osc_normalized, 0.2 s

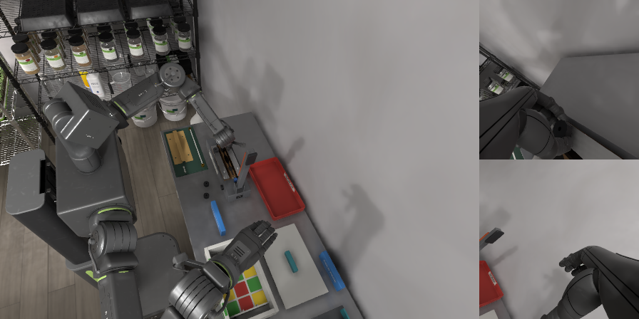R 381 -372 1342, 44 23 -87, 76 41 50, 81, tips 13 -10 103, 18 89 104, 3 90 105, -11 90 102, -24 88 86. L 552 208 935, 1 0 -100, -45 -89 0, 19, tips 11 -24 104, 20 -54 105, 5 -56 105, -9 -35 48, -18 -35 43. Base. Camera 232 -575 1978, 26 54 -80, 93 -35 7

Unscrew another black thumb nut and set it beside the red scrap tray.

[-0.002, 0.005, 0.002, 0.000, 0.000, 0.000, -1.00, 0.000, 0.000, 0.000, 0.000, 0.000, 0.000, 0.000, 0.000, 0.000, 0.000, 0.000, 0.000, 0.000, 0.000, 0.000, -0.005, 0.004, 0.000, 0.002, 0.009, -0.060, 0.47, 0.001, 0.012, 0.001, 0.002, -0.007, 0.000, 0.001, -0.009, 0.003, 0.000, 0.000, 0.000, 0.000, 0.000, 0.000, 0.000, 0.000, 0.000]
